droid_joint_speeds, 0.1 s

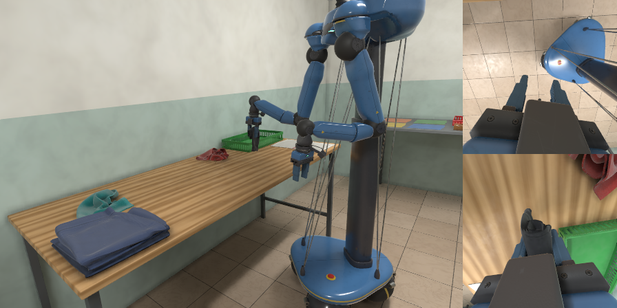R joints 31 8 109 0 -111 -84, 429 -427 144, 8 -6 -100, 80 -59 10, 40. L joints 11 -28 128 7 -97 -64, 273 225 73, 7 -11 -99, -81 -58 1, 45. Torso joints 749. Base. Camera 565 1399 505, 1 -97 -26, -100 1 -5

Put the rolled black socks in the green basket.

[0.13, 0.08, 0.14, 0.00, 0.04, -0.09, 0.57, -0.01, 0.00, 0.00, 0.00, 0.00, 0.01, 0.52, 0.000, 0.000, 0.000, 0.00]
